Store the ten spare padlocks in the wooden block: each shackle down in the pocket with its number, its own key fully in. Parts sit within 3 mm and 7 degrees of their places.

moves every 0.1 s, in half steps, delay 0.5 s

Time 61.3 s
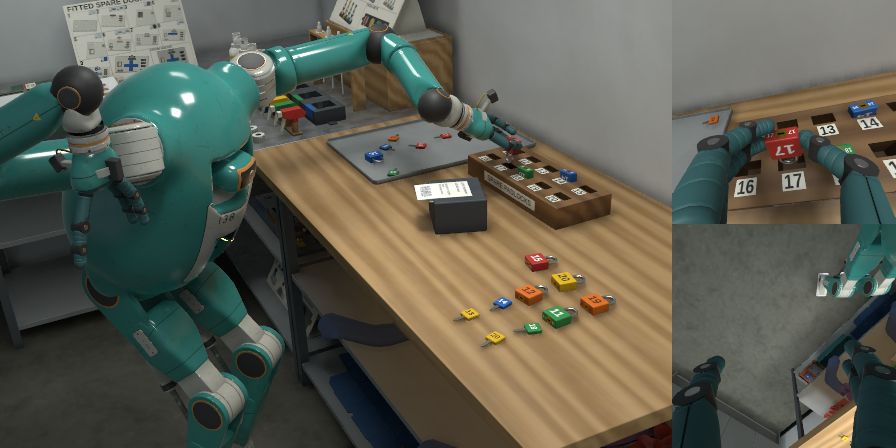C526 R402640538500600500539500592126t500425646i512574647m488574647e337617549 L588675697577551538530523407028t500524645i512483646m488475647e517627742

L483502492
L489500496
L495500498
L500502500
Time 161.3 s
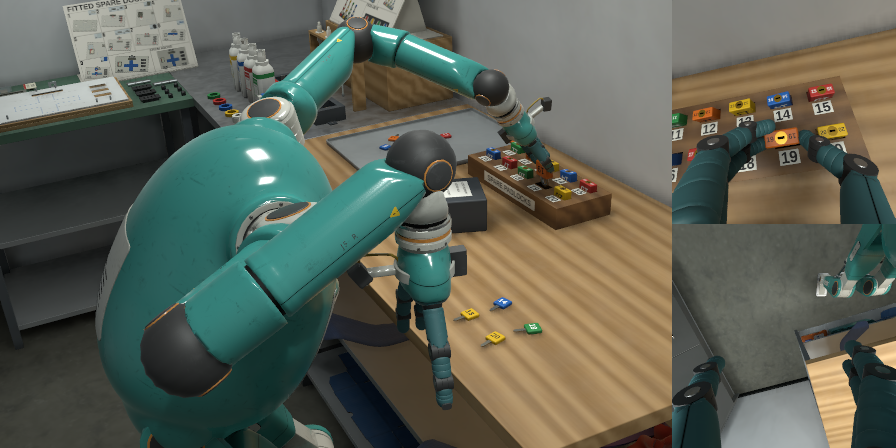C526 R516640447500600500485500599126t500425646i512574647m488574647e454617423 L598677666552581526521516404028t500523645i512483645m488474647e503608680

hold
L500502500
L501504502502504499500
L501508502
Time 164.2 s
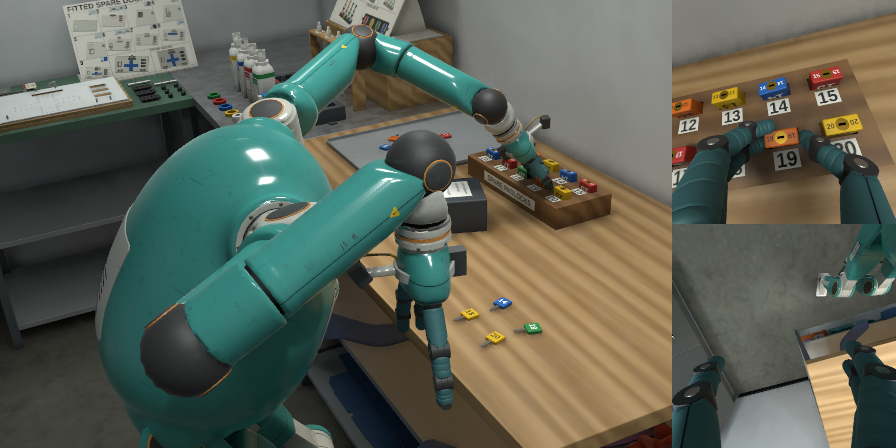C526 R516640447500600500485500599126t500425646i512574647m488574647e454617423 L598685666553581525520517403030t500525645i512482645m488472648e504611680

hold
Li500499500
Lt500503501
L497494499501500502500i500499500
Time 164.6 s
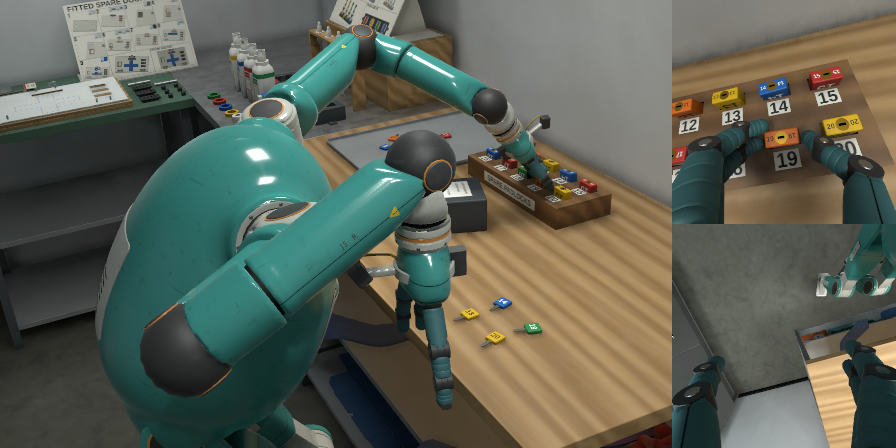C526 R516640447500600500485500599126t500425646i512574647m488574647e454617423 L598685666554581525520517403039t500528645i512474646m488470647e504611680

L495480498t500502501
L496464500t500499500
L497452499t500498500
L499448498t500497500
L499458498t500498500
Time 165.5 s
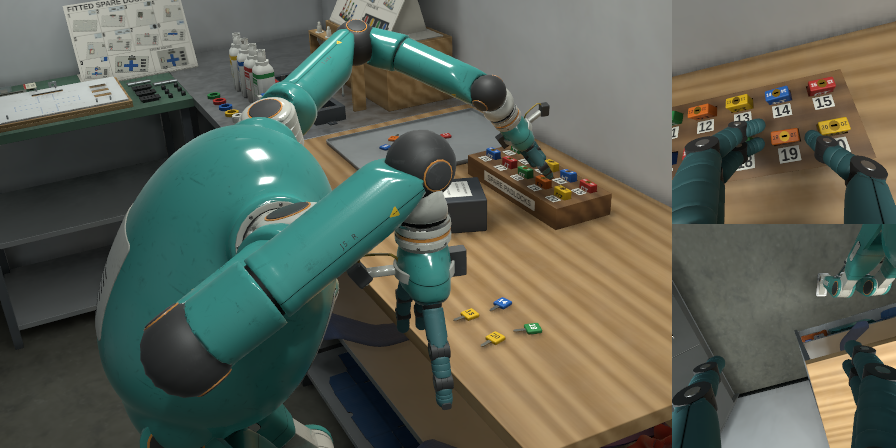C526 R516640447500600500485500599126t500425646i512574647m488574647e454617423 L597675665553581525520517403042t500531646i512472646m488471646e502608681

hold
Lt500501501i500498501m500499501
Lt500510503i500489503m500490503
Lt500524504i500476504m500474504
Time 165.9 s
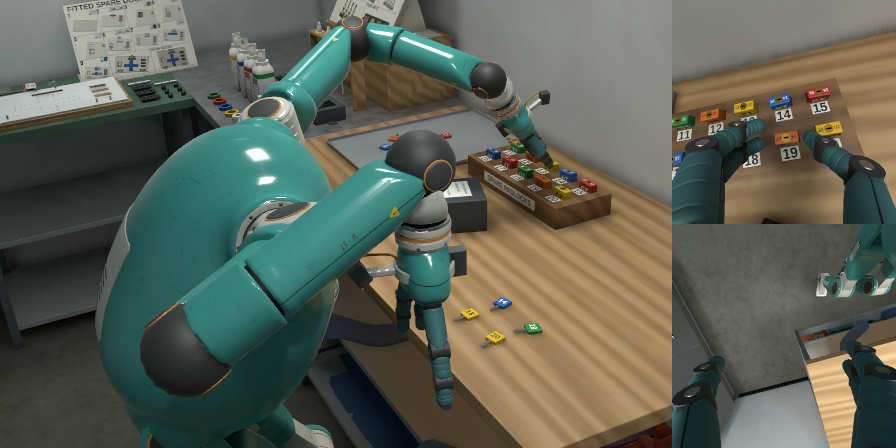C526 R516640447500600500485500599126t500425646i512574647m488574647e454617423 L597672665553581525520517403041t500530646i512472646m488471646e501607681

Lt500536501i500462501m500467501
Lt500533497i500465497m500469497
Lt500521496m500477496
Lt500511497
hold
Lt500503499
hold
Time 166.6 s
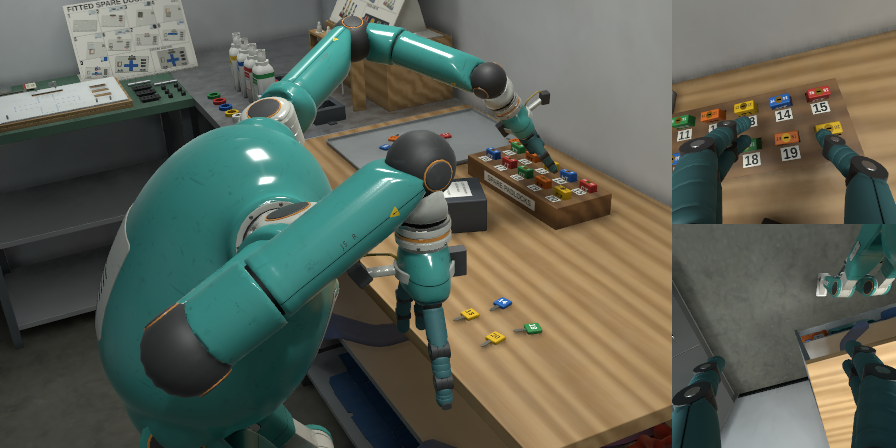C526 R516640447500600500485500599126t500425646i512574647m488574647e454617423 L597672665553581525520517403086t500552650i512449651m488449651e501607681

L498498501t500493500i500507500m500507500
L498492501500502500500t500488500i500512500m500512500
L495486504503504501500t500488500i500511500m500511500
L487486510506506504500t500491499i500511499m500510499
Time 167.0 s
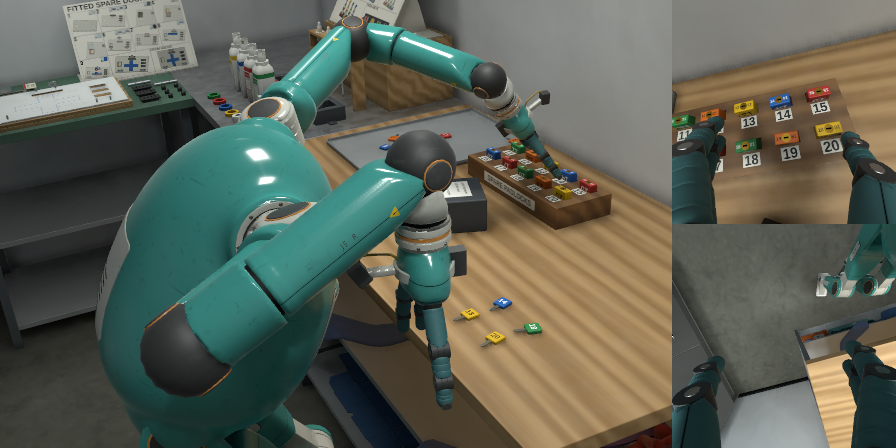C526 R516640447500600500485500599126t500425646i512574647m488574647e454617423 L597672665553581525520517403126t500574646i512427647m488426647e501607681

L481488516510508506500t500493500i500511500m500511500
L473490522513512509500t500495500i500511500m500511500
L463496529519518511500t500495500i500512500m500512500
L450506539523524516500t500494500i500512496m500511498
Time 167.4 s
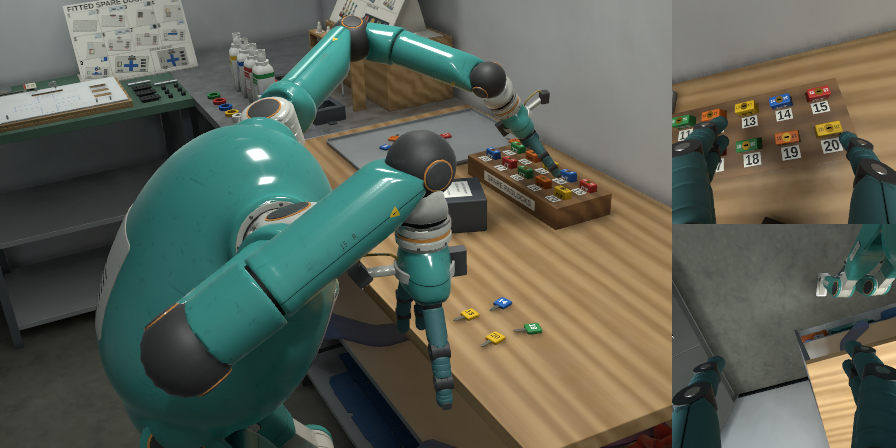C526 R516640447500600500485500599126t500425646i512574647m488574647e454617423 L597671665553581525519517403118t500568646i512434647m488433647e501607681

L440514546526528519500t500492500i500512492m500511494
L437518550527530520500t500491500i500513485m500512488e451498519
L437520550528530522500t500491498i500511488m500512486
L436520548529530524500t500491494i500510492m500511490
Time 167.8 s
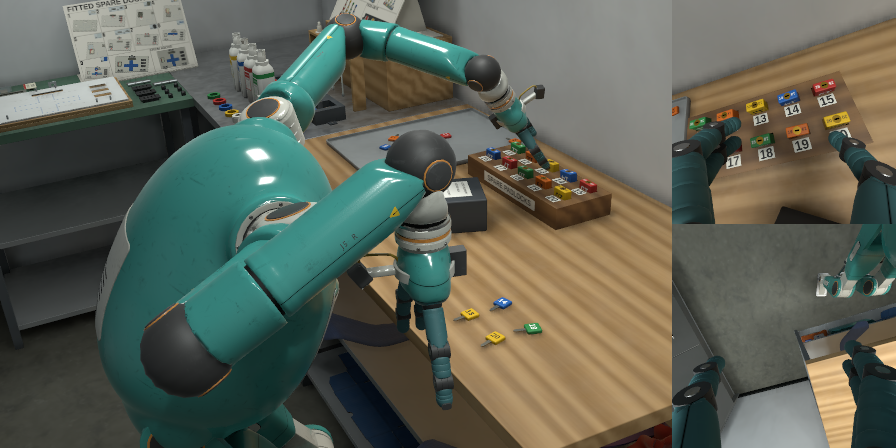C526 R516640447500600500485500599126t500425646i512574647m488574647e454617423 L593668669551582527512525404094t500558646i512447647m488446647e497605683

L434522549527532525500t500491490i500508497m500510495
L437522550527532525500t500490487i500503499m500503498
L435522550527530525500t500489489i500503499m500504499
L435522550525530526500t500491494i500502500
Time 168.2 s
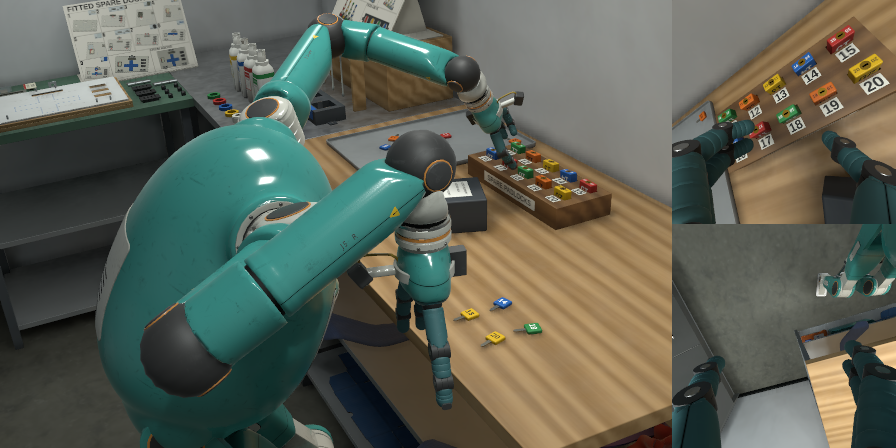C526 R516640447500600500485500599126t500425646i512574647m488574647e454617423 L579671680546582534484545412066t500548646i512466636m488464638e484606688

L435522550524530526500t500493497
L435522550524530528500t500498501i500501500m500501500
L434522549524532528500t500504503i500502499m500502499
L436520548523532529500t500498500i500501500m500501500
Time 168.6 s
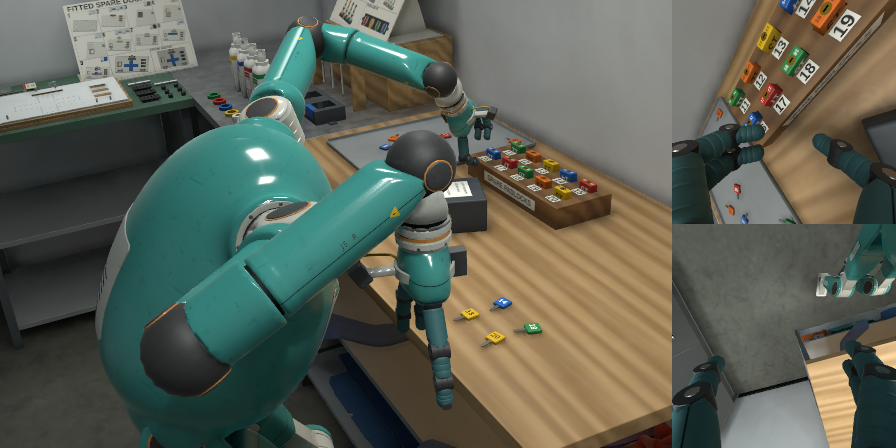C526 R516640447500600500485500599126t500425646i512574647m488574647e454617423 L564676691539582541455556430044t500535634i512474631m488473631e473608692

L436520548523530529500
L437522550521528530500
L437522550521528530500t500498499e453514498
L437522550521530530500
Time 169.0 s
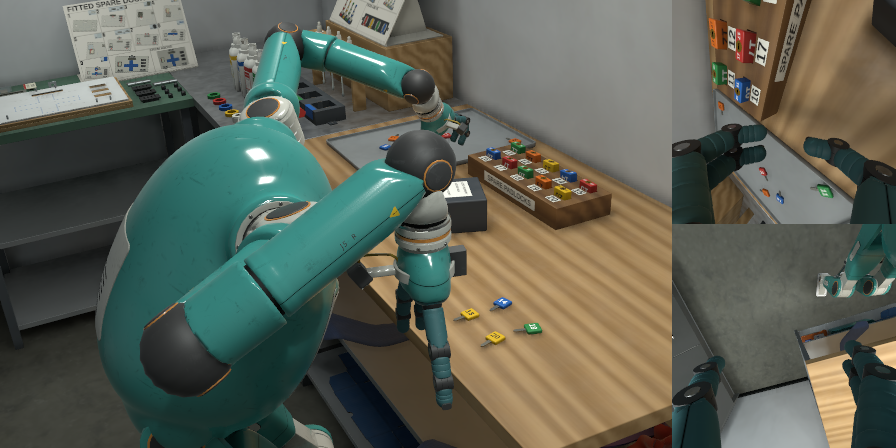C526 R516640447500600500485500599126t500425646i512574647m488574647e454617423 L550681702533581548430555455035t500528630i512476631m488475630e461611693

L443524543517528527500
L452526534514520524500
L465524525510514517500
L476524520508512512500
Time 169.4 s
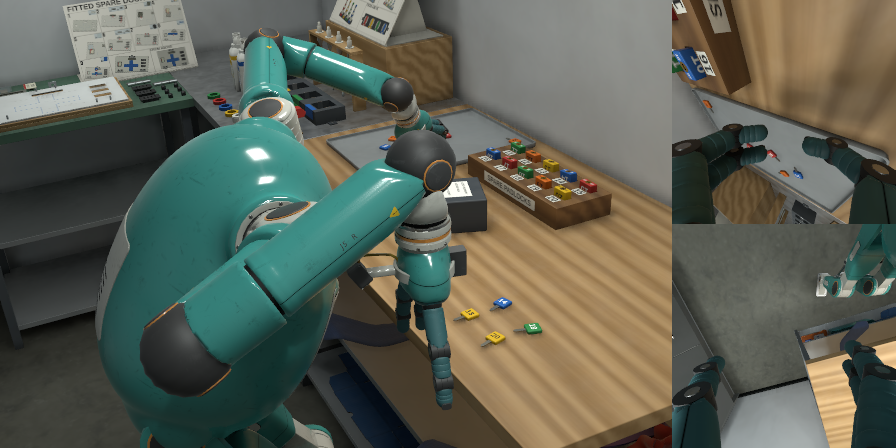C526 R516640447500600500485500599126t500425646i512574647m488574647e454617423 L537685711527580554413544478033t500526630i512477630m488476630e453612693

L483520515504508509500
L490516507503504505500i500499500
L496512502e511492499
hold
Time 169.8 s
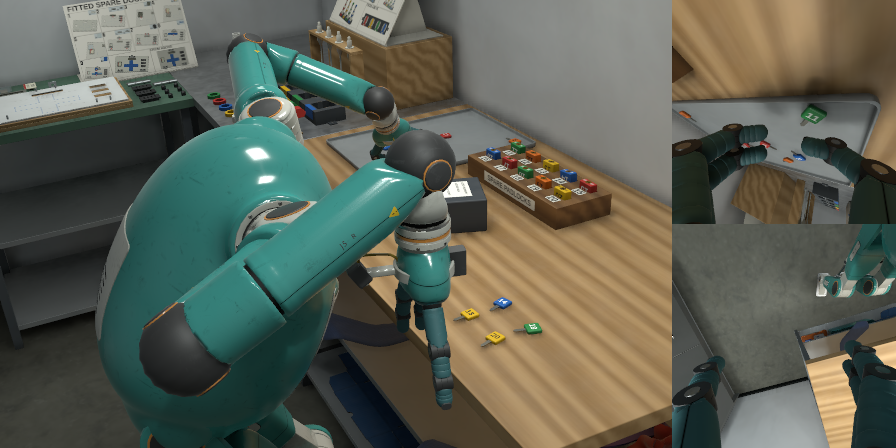C526 R516640447500600500485500599126t500425646i512574647m488574647e454617423 L524690721522578559404527501032t500525629i512477631m488476630e444614692

L500502500
L500498500500500500500
hold
hold
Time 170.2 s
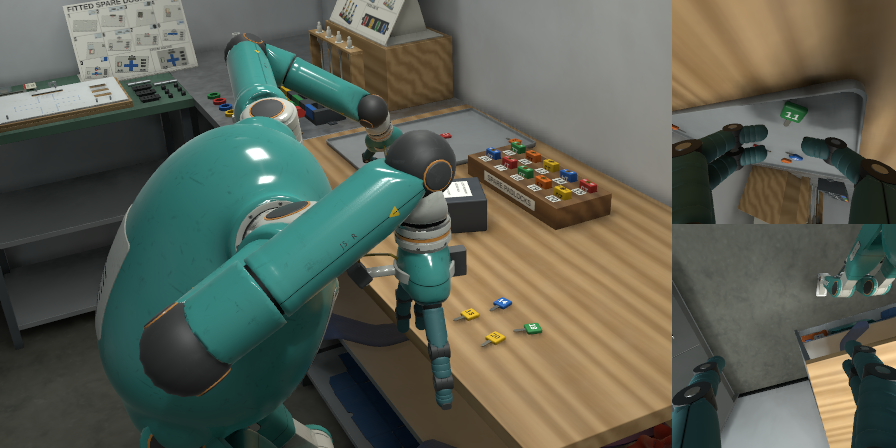C526 R516640447500600500485500599126t500425646i512574647m488574647e454617423 L520695724520577561402519508032t500525629i512476631m488476630e444614692

L494500505500510509500
L486498509500520518500
L479498512501528526500
L475500512500534529500
L482506509499526522500e494490496
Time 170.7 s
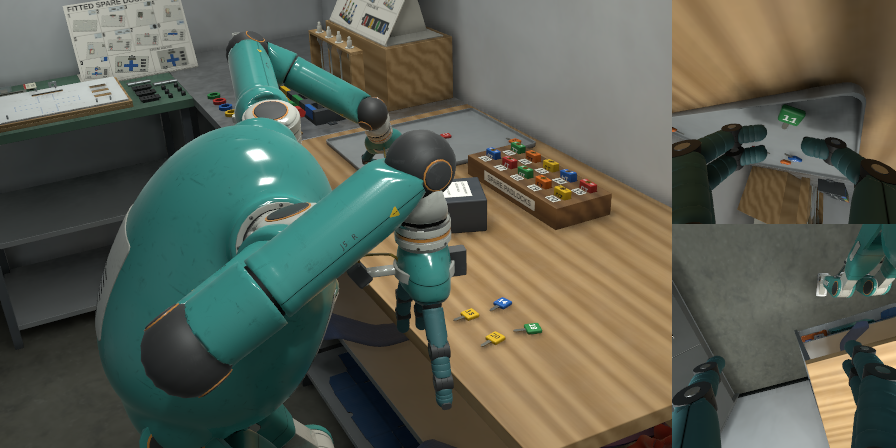C526 R516640447500600500485500599126t500425646i512574647m488574647e455617423 L520695724520577561402519508032t500525629i512476631m488476630e444613692

L489512505501514511500e508484498
L496514502
L501512502
L501506506
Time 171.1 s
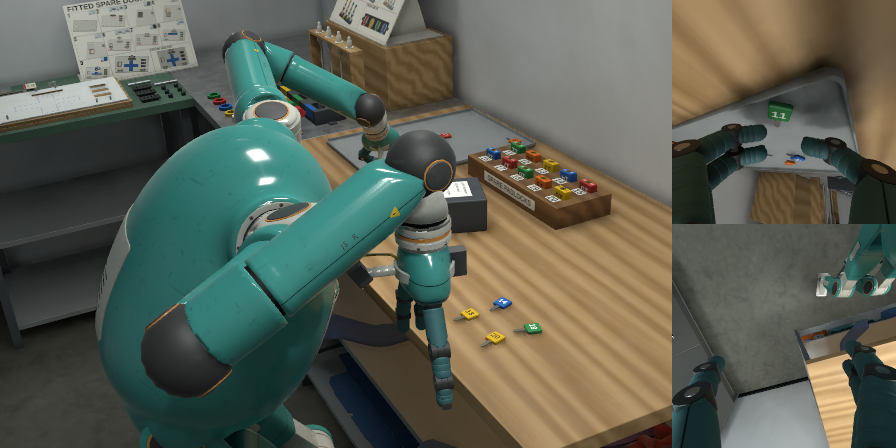C526 R516640447500600500485500599126t500425646i512574647m488574647e455617423 L517695726518579559403507521032t500525629i512476631m488476630e442612691

L500502513
L499502516i500500501e511492499
L501502515e513488499
L500498509e510488498
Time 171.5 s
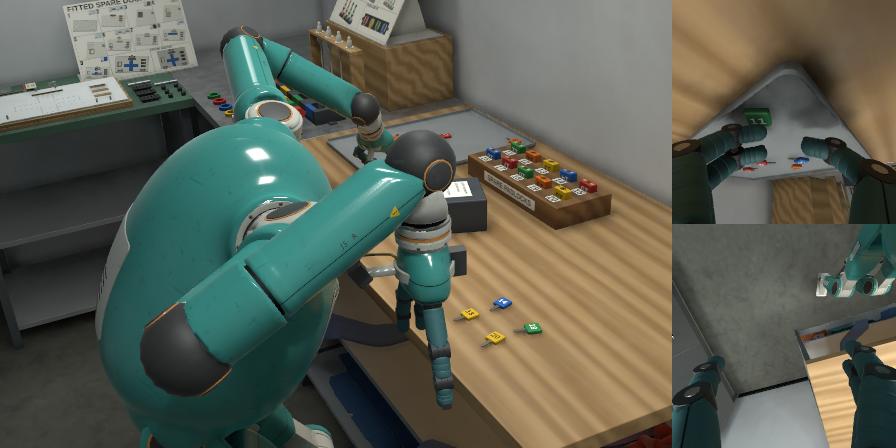C526 R516640447500600500485500599126t500425646i512574647m488574647e454617423 L515697727518581557406497534032t500525629i512476631m488476630e442610691

L502492504500498500500e505488497
L504486498500494496500e501492497
L508484494500488491500
L515490489500476482500
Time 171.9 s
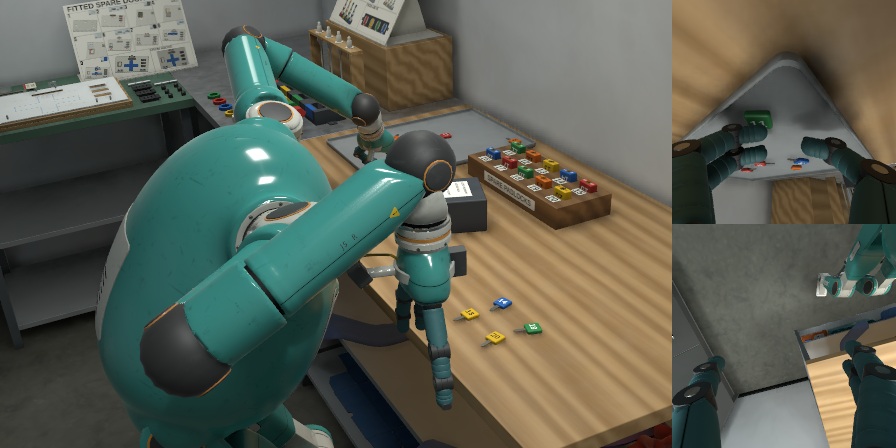C526 R516640447500600500485500599126t500425646i512574647m488574647e454617423 L515698730518581556406497534032t500525629i512476630m488476630e443609691

L519498484501466473500
L516502486499468474500
L513502490500478480500
L506500495500488491500
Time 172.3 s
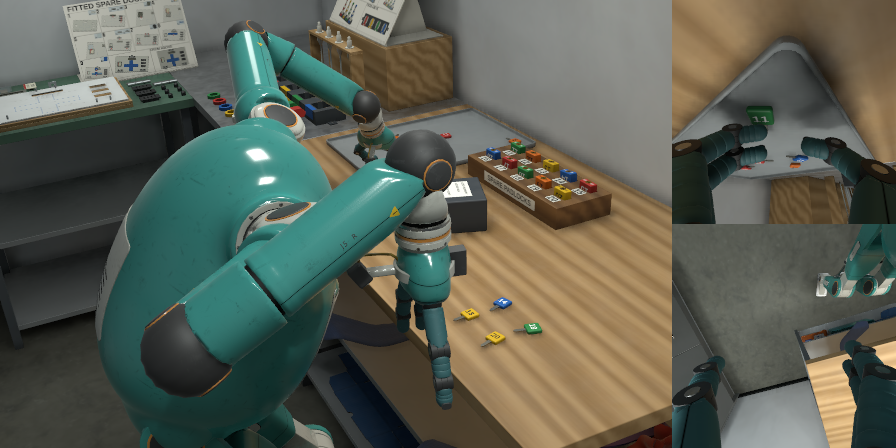C526 R516640447500600500485500599126t500425646i512574647m488574647e455617423 L515696731517580557405498532032t500525629i512476631m488476630e444607690

hold
hold
hold
hold
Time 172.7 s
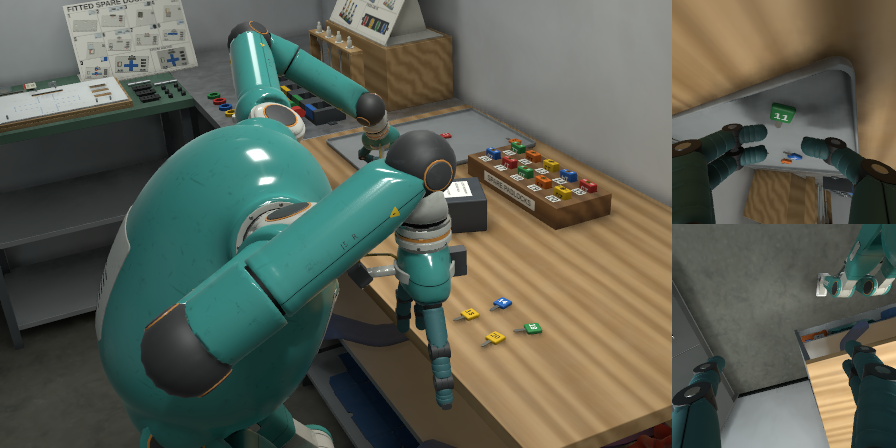C526 R516640447500600500485500599126t500425646i512574647m488574647e455617423 L519695728519578560402514512032t500525629i512476631m488476630e446608691

L500508500
L500514500
L498520501
L498522501499502498500t500496500i500504500m500504500
L500518500t500490500i500505500m500510500
L500510500t500495500i500505500m500505500
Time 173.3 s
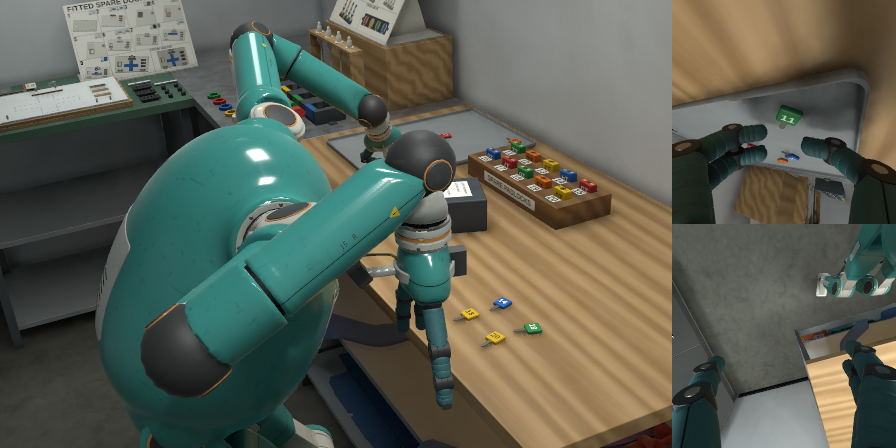C526 R516640447500600500485500599126t500425646i512574647m488574647e455617423 L519695727518577562402518507032t500525629i512476631m488476630e448608691

L500504500t500497500i500505500m500505500
Lt500502500i500501500m500503500
Lt500502499i500501499m500501499
Lt500501499
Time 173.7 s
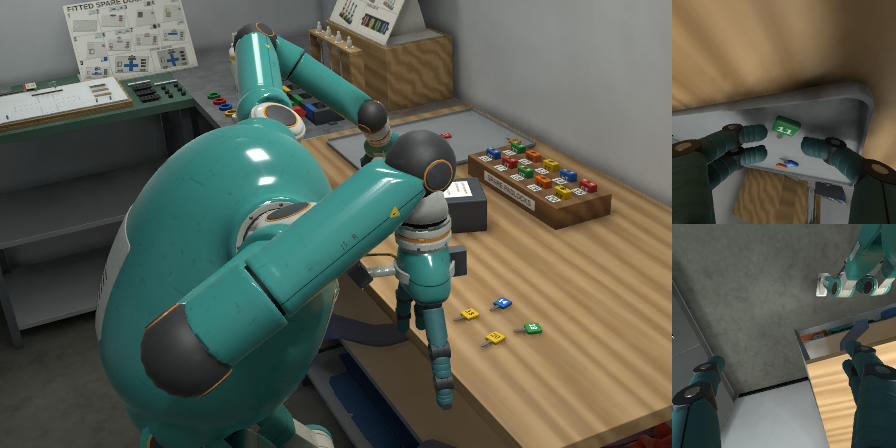C526 R516640447500600500485500599126t500425646i512574647m488574647e455617423 L519699727519577561402519507031t500525629i512477631m488477630e449609692

Lt500498499i500503499m500502499
Lt500498500m500502500
hold
L500492500
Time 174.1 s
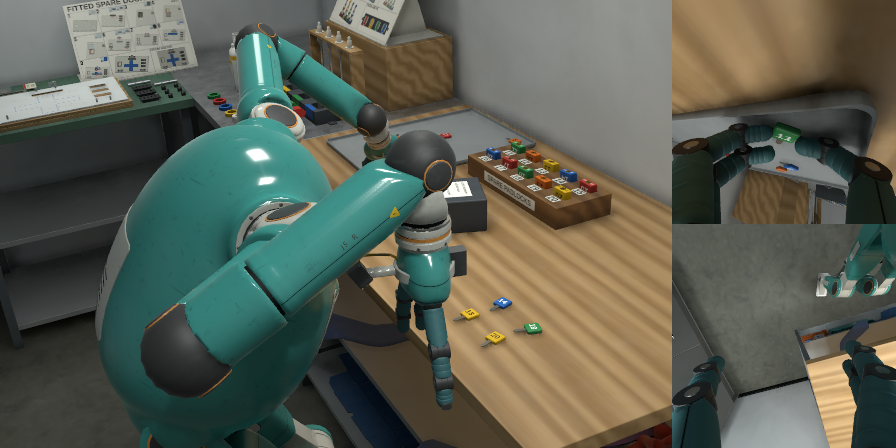C526 R516640447500600500485500599126t500425646i512574647m488574647e455617423 L519700727520577561402519507020t500520630i512481631m488484630e450609692

L504482500499498498500
L518470500497490488500
L533464500491478476500t500498499
L559462499480464458500
L581464499474454444500
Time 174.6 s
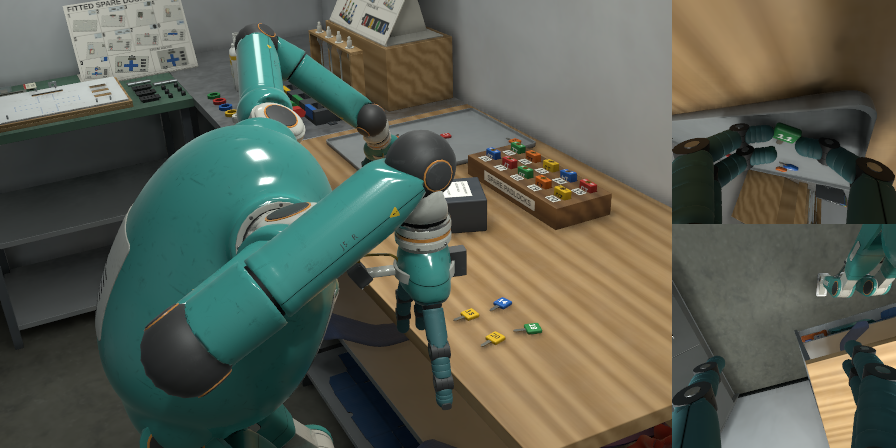C526 R516640447500600500485500599126t500425646i512574647m488574647e455617423 L519700727520577561402519507018t500519629i512482630m488486630e450609692

L595466500468446436500i500503499m500501500
L600468497460442433500
L600468497455440433500t500498499
L600468497454440435500t500497499i500504499m500501500
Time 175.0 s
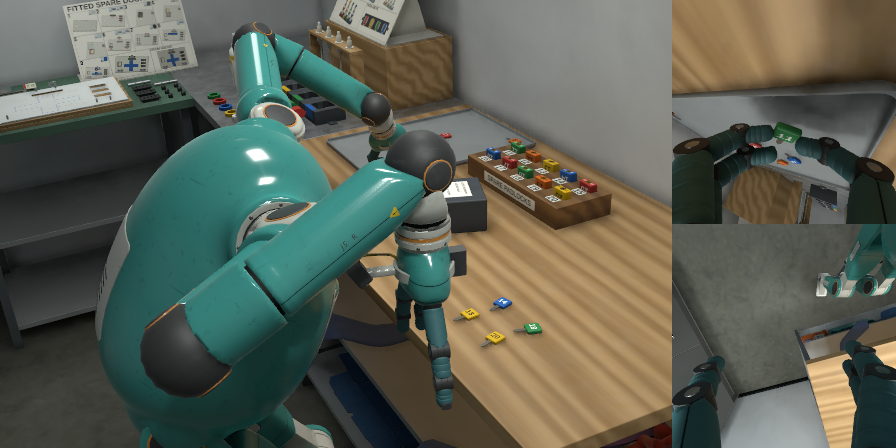C526 R516640447500600500485500599126t500425646i512574647m488574647e455617423 L525693727523577560405532494018t500519629i512482630m488486630e448608692

L600470497450442437500
L601470499447442439500t500496499m500501500
L599470500444444442500e555508499
L600468497442446443500t500496498i500506498m500502499e557504495
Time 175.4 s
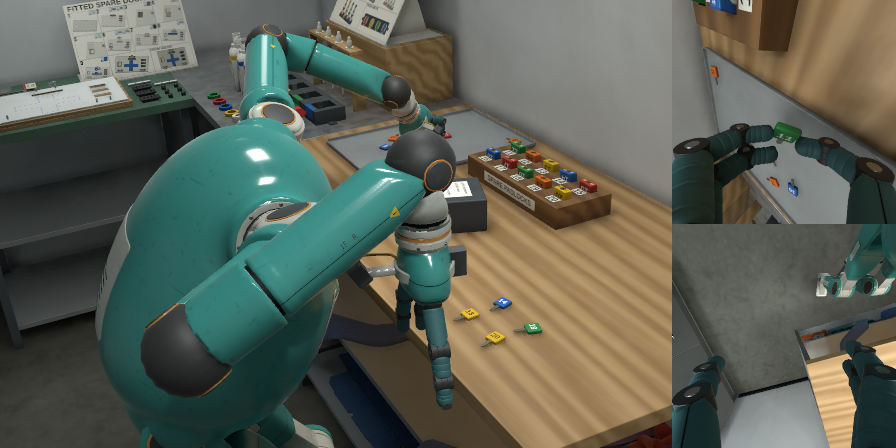C526 R516640447500600500485500599126t500425646i512574647m488574647e455617423 L546686726538577551442563447018t500519629i512482630m488487630e455610693

L598470498440446444500e559510494
L592478499439450451500t500496498
L575490500448462460500
L555502499462472471500
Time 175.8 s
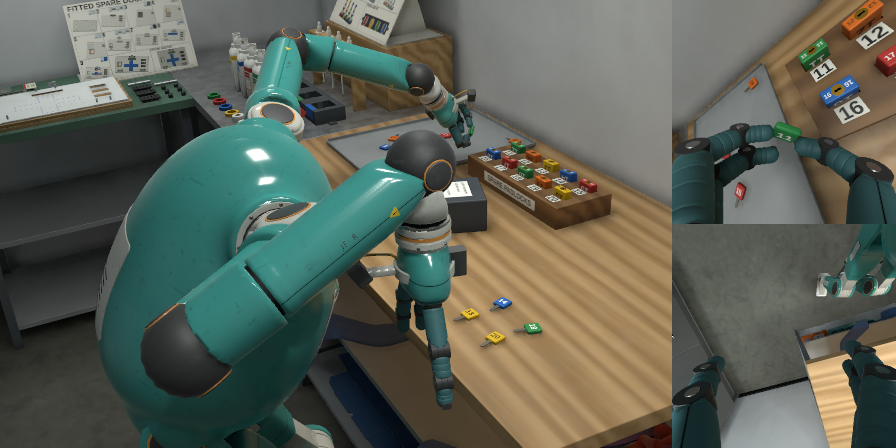C526 R516640447500600500485500599126t500425646i512574647m488574647e455617423 L569679726553574541503547412017t500519629i512482631m488488630e466613694

L529512500479484483500
L512514501492494493500m500500501
L503510501t500498499i500505498m500499501
hold
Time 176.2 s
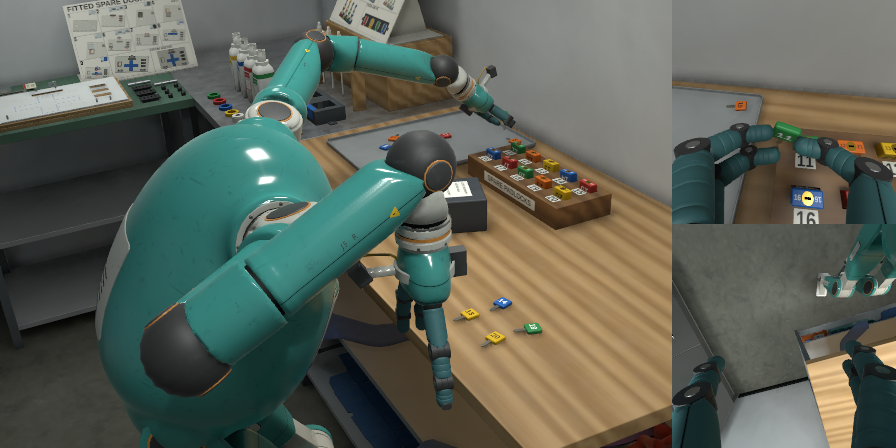C526 R516640447500600500485500599126t500425646i512574647m488574647e454617423 L590674725567567532547495412016t500518629i512482631m488489629e479616692

hold
Li500504498
L500500500
hold
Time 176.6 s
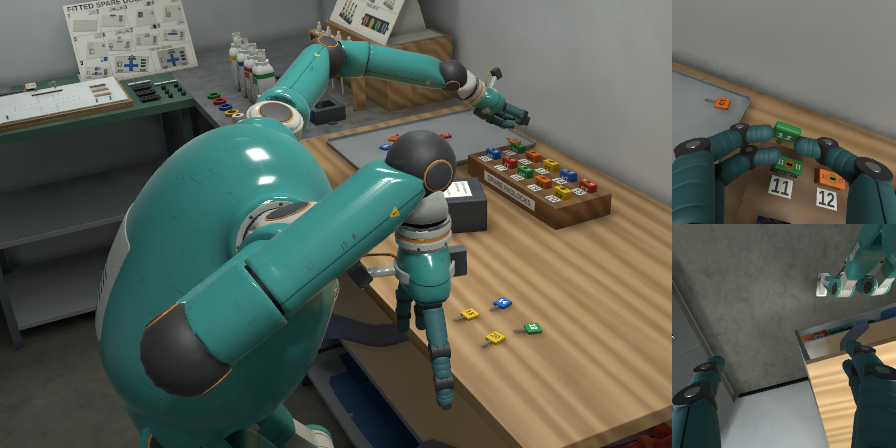C526 R516640447500600500485500599126t500425646i512574647m488574647e454617423 L596676725570564530555478419016t500518630i512482631m488489629e485619691

hold
L499502494
L497504488
L496506482
L495508476
L494510474
L494510478
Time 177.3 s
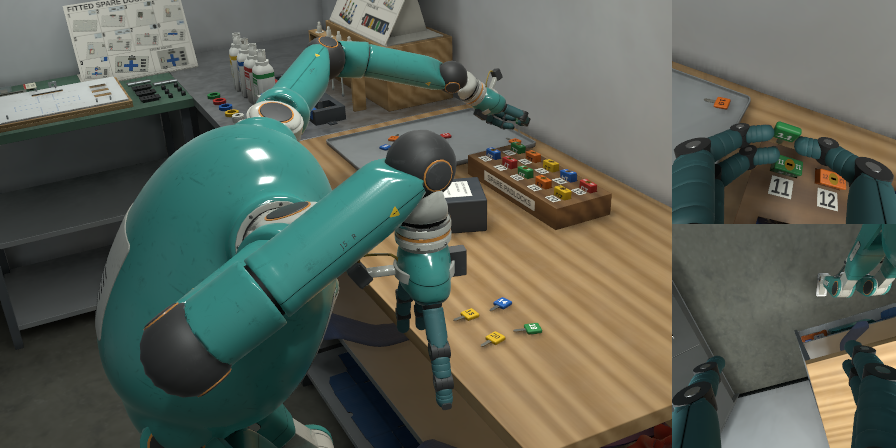C526 R516640447500600500485500599126t500425646i512574647m488574647e454617423 L596676725570564530555478419016t500519630i512482631m488489630e485619691

L496508486
L497506493
hold
hold
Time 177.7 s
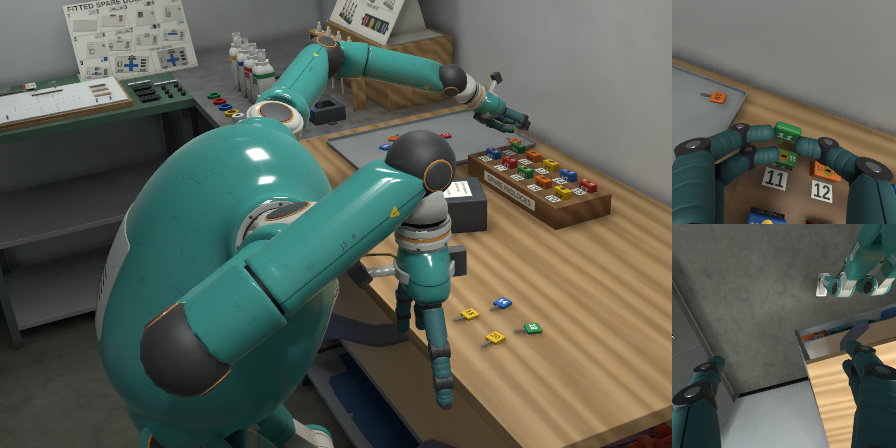C526 R516640447500600500485500599126t500425646i512574647m488574647e454617423 L595677721571564530555478419016t500519630i512482631m488489630e484619692

hold
hold
hold
L502500499500498500500
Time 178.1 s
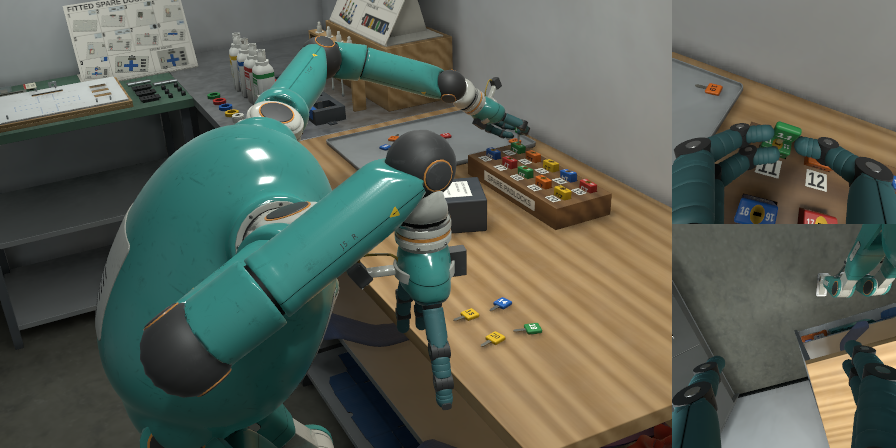C526 R516640447500600500485500599126t500425646i512574647m488574647e454617423 L594679718570564531555478419016t500519630i512482631m488489630e483619692

L503502501499498503500
L503506501
L500510500
L500512500
L500510500
L498510501
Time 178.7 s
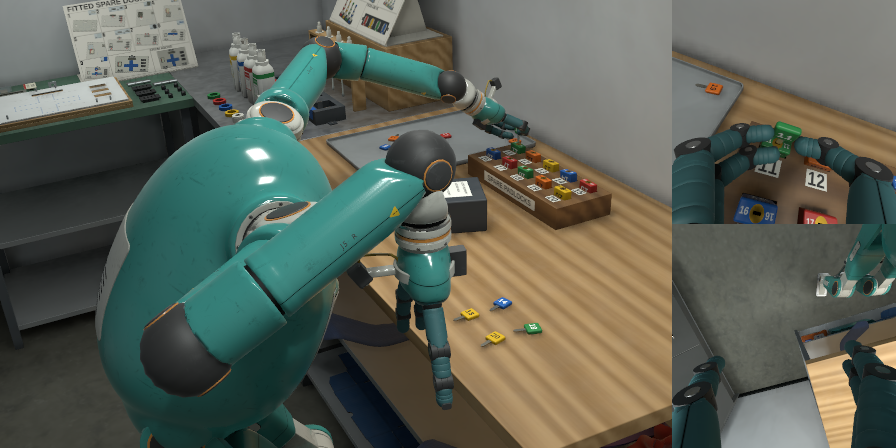C526 R516640447500600500485500599126t500425646i512574647m488574647e454617423 L594679717570564531555478420016t500519630i512482631m488489630e483619692

L498510501500502500500
L498510501
L498510501
L498510501
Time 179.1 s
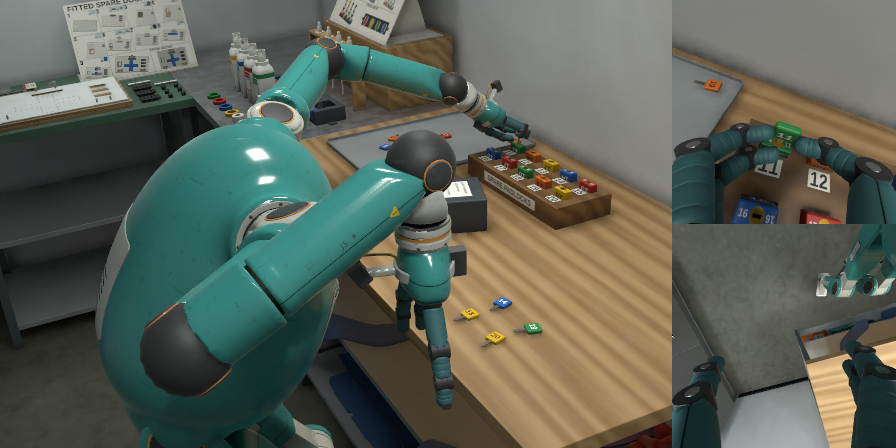C526 R516640447500600500485500599126t500425646i512574647m488574647e454617423 L595681718569565531556479420016t500519630i512482631m488489630e484620692

L498510501500502500500
L500508500
hold
hold
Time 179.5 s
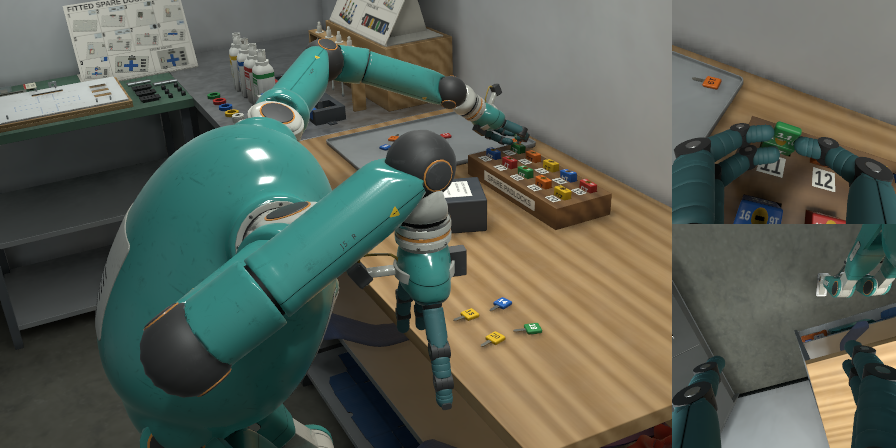C526 R516640447500600500485500599126t500425646i512574647m488574647e454617423 L594683718570565530555479419016t500519630i512482631m488489630e484620692

hold
Lt500499499i500502499
Lt500501500i500501500
Lt500502500i500498500m500498500
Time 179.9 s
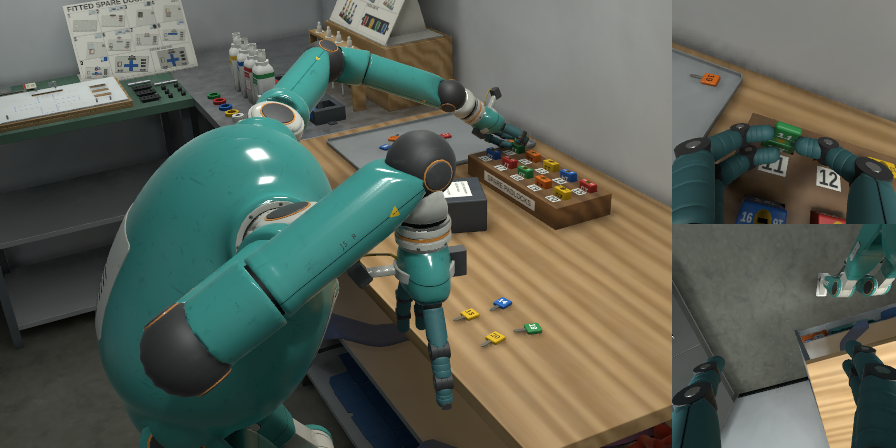C526 R516640447500600500485500599126t500425646i512574647m488574647e454617423 L594685718570565530554479419016t500519630i512482631m488489630e484621692

Lt500503500i500497500m500497500
Lt500504500i500495500m500495500
Lm500491501
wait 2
Li500500499
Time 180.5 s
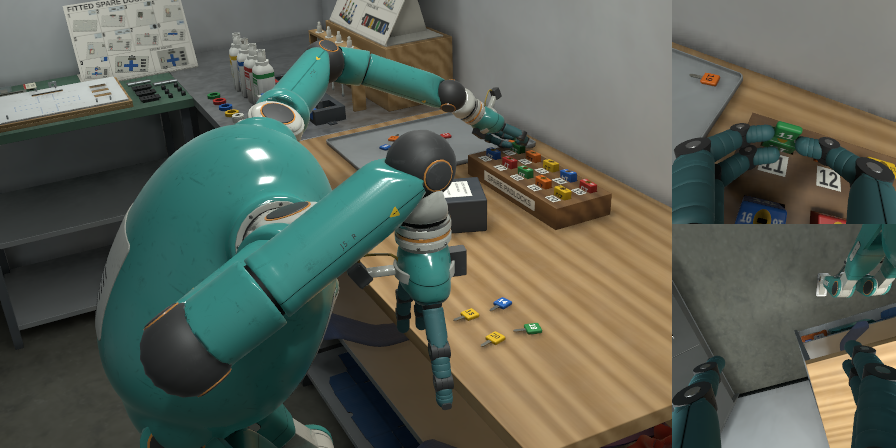C526 R516640447500600500485500599126t500425646i512574647m488574647e454617423 L594685718570565530554479419017t500520630i512482631m488488630e484621692

hold
L497498499t500499500
L497494499
L496486500499498498500
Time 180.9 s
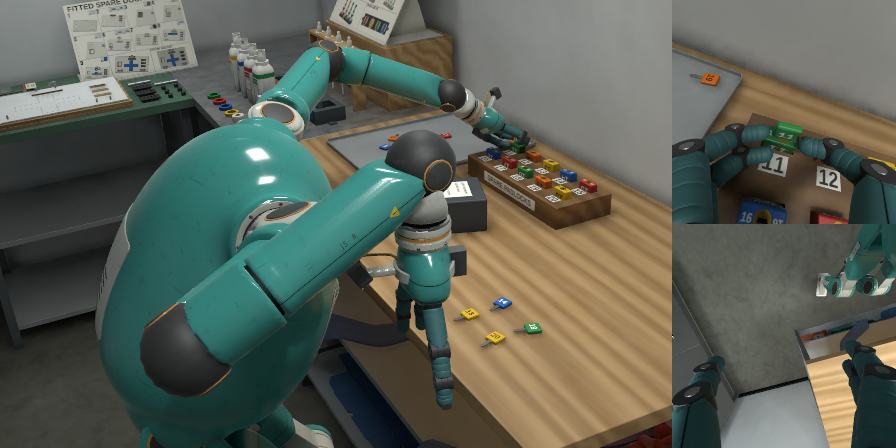C526 R516640447500600500485500599126t500425646i512574647m488574647e454617423 L594685718570565530554479419028t500523630i512478631m488480630e484621692

L491476500497496499500
L484474508489488496500t500502500i500498500m500497500
L474476519477474493500
L463486533464460490500m500498500
